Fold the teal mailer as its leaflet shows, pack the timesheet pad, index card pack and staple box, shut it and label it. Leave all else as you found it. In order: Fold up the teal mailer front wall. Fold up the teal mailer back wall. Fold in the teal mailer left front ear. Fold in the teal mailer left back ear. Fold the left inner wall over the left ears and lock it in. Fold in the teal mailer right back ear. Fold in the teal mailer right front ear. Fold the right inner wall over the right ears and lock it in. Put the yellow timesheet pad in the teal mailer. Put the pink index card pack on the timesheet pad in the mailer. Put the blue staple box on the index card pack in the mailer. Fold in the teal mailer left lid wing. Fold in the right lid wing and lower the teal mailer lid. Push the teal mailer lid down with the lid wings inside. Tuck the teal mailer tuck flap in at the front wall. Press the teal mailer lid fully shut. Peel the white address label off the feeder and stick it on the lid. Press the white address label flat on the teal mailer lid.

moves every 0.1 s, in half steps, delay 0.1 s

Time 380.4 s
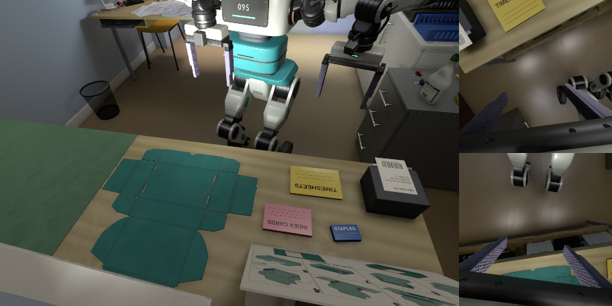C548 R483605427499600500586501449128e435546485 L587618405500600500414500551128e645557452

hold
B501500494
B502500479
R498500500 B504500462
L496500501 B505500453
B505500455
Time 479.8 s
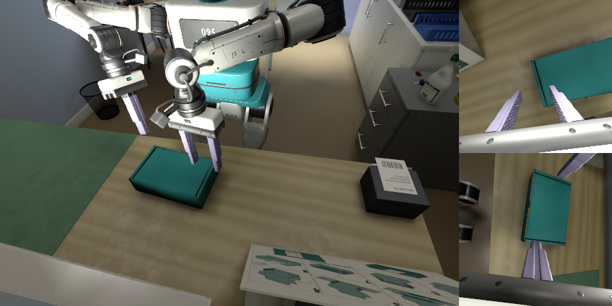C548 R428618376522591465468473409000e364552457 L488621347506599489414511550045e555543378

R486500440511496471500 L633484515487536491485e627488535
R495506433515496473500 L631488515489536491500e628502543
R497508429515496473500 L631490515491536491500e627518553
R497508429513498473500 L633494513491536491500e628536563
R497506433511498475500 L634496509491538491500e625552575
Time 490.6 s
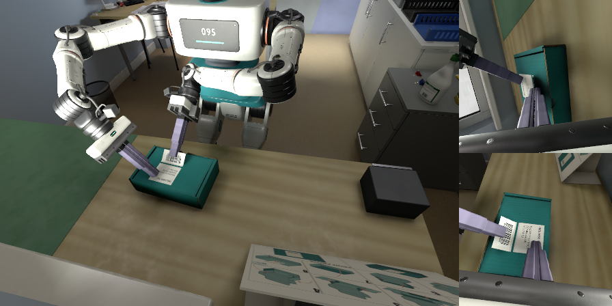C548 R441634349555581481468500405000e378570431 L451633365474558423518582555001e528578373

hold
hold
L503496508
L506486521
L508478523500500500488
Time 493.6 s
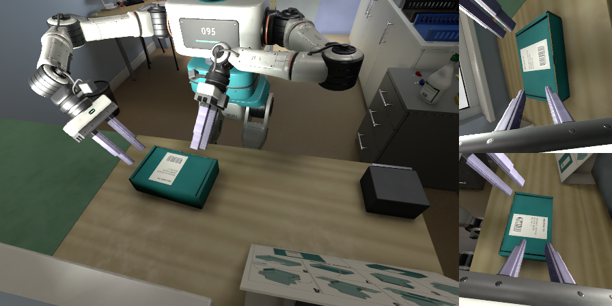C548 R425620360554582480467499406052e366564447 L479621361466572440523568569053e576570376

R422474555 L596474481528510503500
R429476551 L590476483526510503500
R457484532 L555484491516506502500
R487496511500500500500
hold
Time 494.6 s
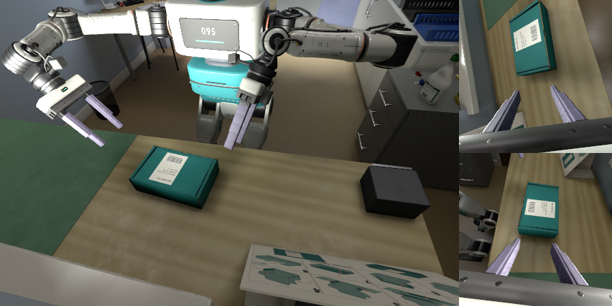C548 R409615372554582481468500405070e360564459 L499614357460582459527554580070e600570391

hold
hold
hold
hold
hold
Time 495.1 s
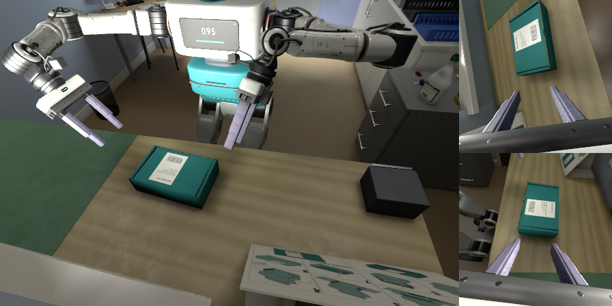C548 R409615372554582481468500405070e360564459 L499615357460582459527554580070e600570391

done
